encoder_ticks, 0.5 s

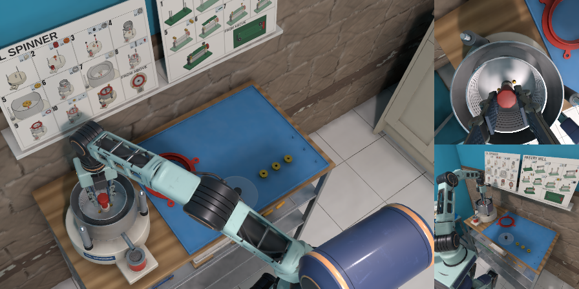R joints -31 42 -29 68 20 74 31, 611 149 201, 0 1 -100, -48 -88 -1, 30. Torso joints 302. Base. Camera -3 525 1445, 32 -48 -82, -78 -62 6
1700,2528,1717,2824,2277,2893,2401,30,302,0,0,2048

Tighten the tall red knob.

1626,2567,1567,2819,2384,2925,3046,0,302,0,0,2048
